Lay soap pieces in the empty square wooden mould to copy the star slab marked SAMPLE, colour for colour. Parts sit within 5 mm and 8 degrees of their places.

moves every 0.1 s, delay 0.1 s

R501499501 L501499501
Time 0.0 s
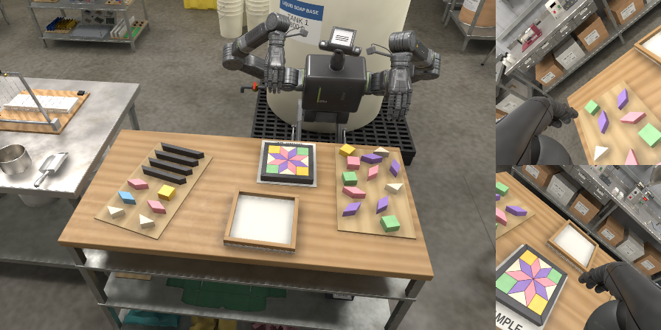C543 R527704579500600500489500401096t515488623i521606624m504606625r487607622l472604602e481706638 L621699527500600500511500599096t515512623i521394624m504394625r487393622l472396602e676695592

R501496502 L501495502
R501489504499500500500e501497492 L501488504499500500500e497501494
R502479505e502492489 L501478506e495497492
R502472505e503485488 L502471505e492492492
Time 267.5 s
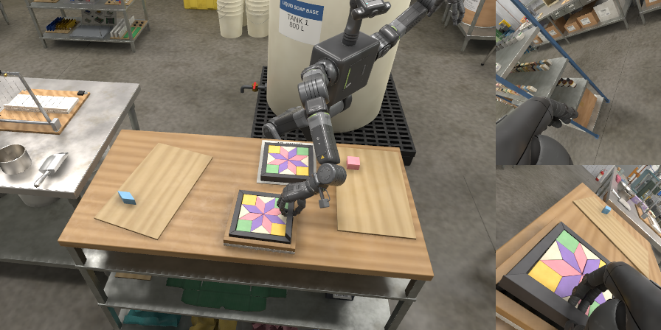C543 R533763461494600501401494514014t515532623i524561624m506561624r490543556l478542551e553685529 L702669645500600500434500575096t515512623i521394624m504394625r487393622l472396602e715675712

R501502500
R500504500
R500504501
R501504501
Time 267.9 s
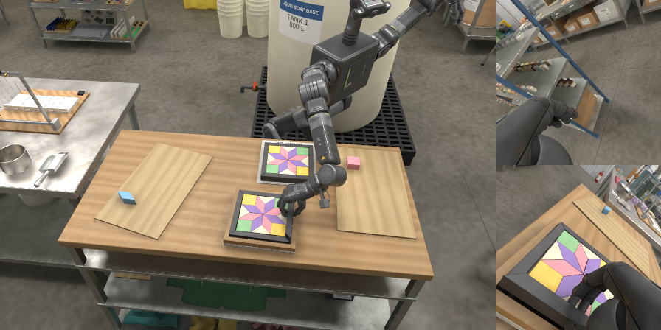C543 R533764460493600501401493515014t515532623i524561624m506561624r490543556l478542551e554685529 L702668645500600500434500575096t515512623i521394624m504394625r487393622l472396602e715675712

R502503501
R502502500
hold
hold
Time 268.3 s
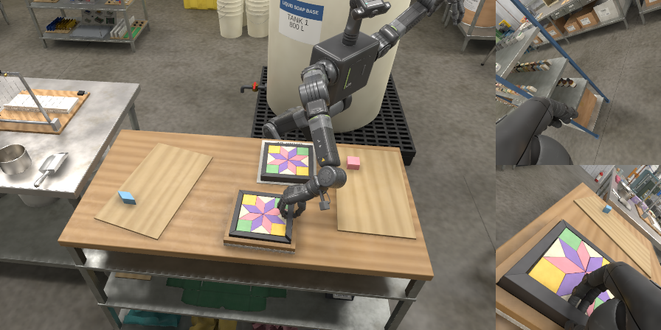C543 R533765460493600501401493515014t515532623i524561624m506561625r490543556l478542551e554686528 L702668645500600500434500575096t515512623i521394624m504394625r487393622l472396602e715675712

hold
hold
hold
R501498501
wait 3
Rt500508498i499497499m500495498
Rt500499500i500499500m500499500
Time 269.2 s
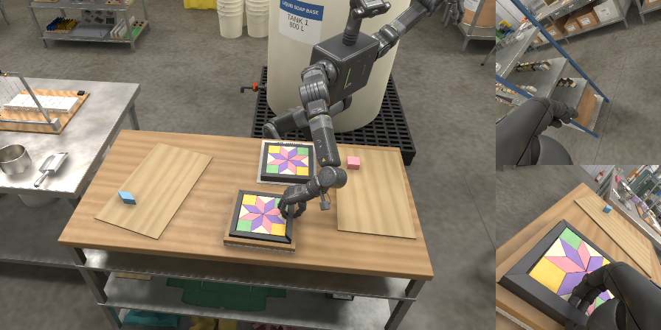C543 R534765460493600501401493515014t515532623i524561624m506561625r490543556l478542551e554686528 L702668645500600500434500575096t515512623i521394624m504394625r487393622l472396602e715675712

Ri500501500m500501500
Rt500499500i500502500m500502500
Rt500499500i500503500m500503500
Rt500496500i500505500m500506500r500499502l500499502
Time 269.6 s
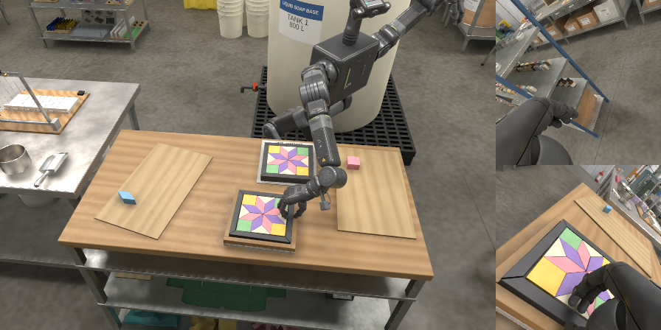C543 R534765460493600501401493515018t515530624i524563624m506562625r490543556l478542551e554686528 L702668645500600500434500575096t515512623i521394624m504394625r487393622l472396602e715675712

Rr500497504l501498503
Rt500497501i500503501r500498506l501497504
Ri500502501m500502501r500500504l501499505
Rr500500503
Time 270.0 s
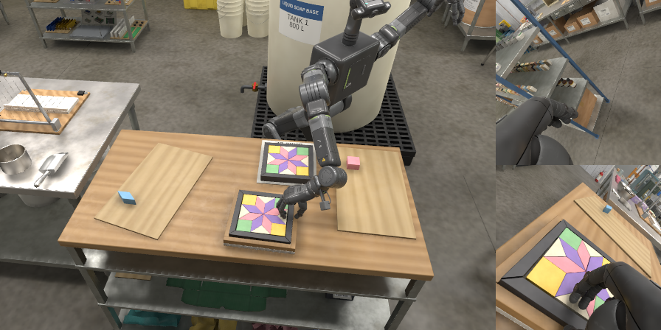C543 R534765460493600501401493515027t514526624i524568625m506568625r490540561l479539555e554686528 L702668645500600500434500575096t515512623i521394624m504394625r487393622l472396602e715675712

R501490500t501499500m500501500r500500502l500500503
R501475500r500500502
R500459505500497500500r500500502l500500502
R499449516500492499500r500500502
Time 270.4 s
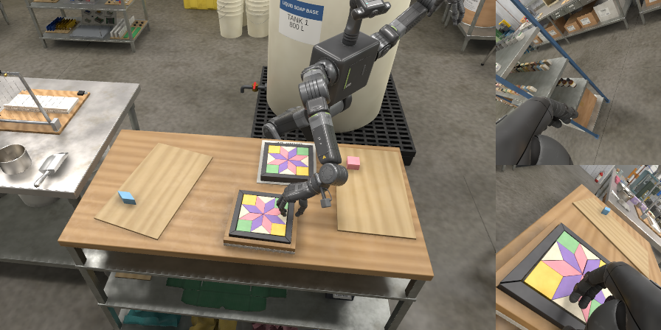C543 R534758460493600501401493514029t515525625i524568625m506569625r490541565l478539559e553682530 L702669645500600500434500575096t515512623i521394624m504394625r487393622l472396602e715675712

R497450529500487499500t500495500i500506500m500505500
R496458539500484498500t500489500i500511500m500511500e457454544
R495469547501481498500t500486500i500514500m500514500e451462549
R495477551501480498500i500510500e444475552
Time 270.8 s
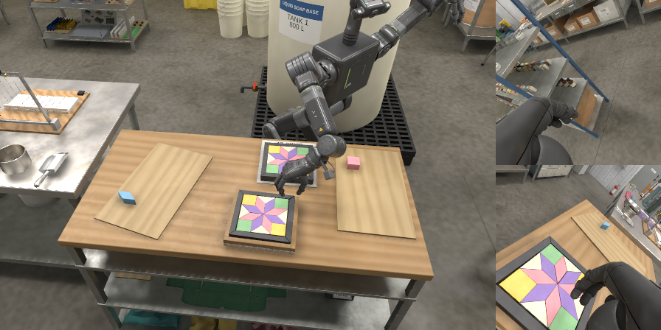C543 R533742473495600499400495494049t515515625i524579625m506579625r490541566l478539560e539665545 L702669645500600500434500575096t515512623i521394624m504394625r487393622l472396602e715675712

R496481553501480498500e448481554
R496483553501481498500e450490555
R496482553501481498500e453496557
R495483554502482498500e451507557
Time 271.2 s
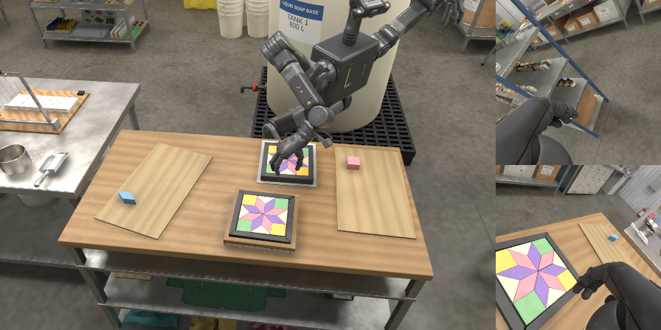C543 R531736491498600499404498471059t515510625i524584625m506584625r490541566l478539560e524660561 L702668645500600500434500575096t515512623i521394624m504394625r487393622l472396602e715675712

R496485550502486499500e456515550
R497488541e467517538
R498492527501497500500e480513523
R500495512e491506511
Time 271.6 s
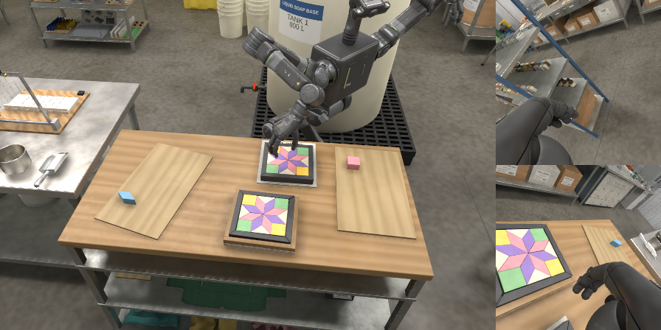C543 R529731509500600499410499456059t515510625i524584625m506584625r490541566l478539560e507664580 L701668646500600500434500575096t515512623i521394624m504394625r487393622l472396602e715675712

hold
hold
hold
R500499500
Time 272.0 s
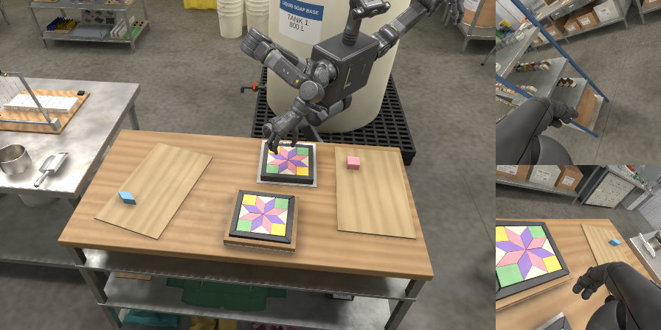C543 R529730511500600500410500456059t515510625i524584625m506584625r490541566l478539560e505666583 L702669645500600500434500575096t515512623i521394624m504394625r487393622l472396602e715675712

hold
hold
hold
hold
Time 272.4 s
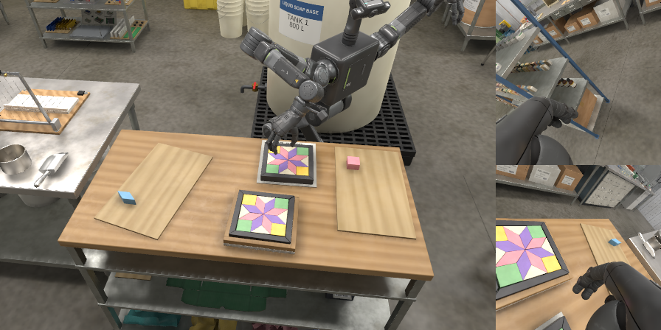C543 R529730511500600500410500456059t515510625i524584625m506584625r490541566l478539560e505666583 L702668645500600500434500575096t515512623i521394624m504394625r487393622l472396602e715675712

hold
hold
hold
hold
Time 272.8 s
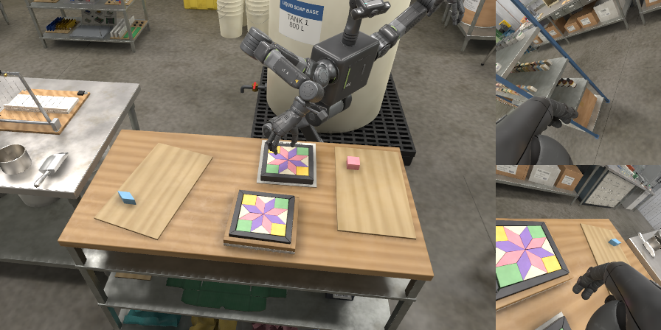C543 R529730511500600500410500456059t515510625i524584625m506584625r490541566l478539560e505666583 L702668645500600500434500575096t515512623i521394624m504394625r487393622l472396602e715675712

hold
hold
hold
hold
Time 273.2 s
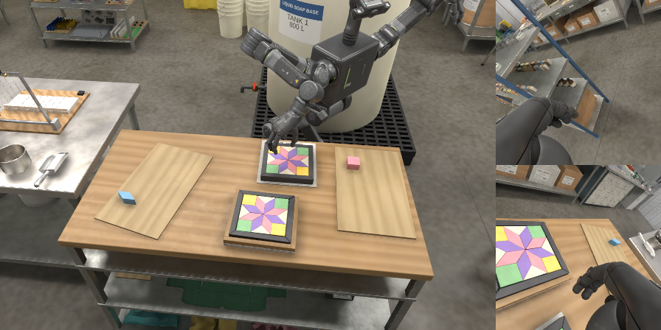C543 R529730511500600500410500456059t515510625i524584625m506584625r490541566l478539560e505666583 L702668645500600500434500575096t515512623i521394624m504394625r487393622l472396602e715675712

done
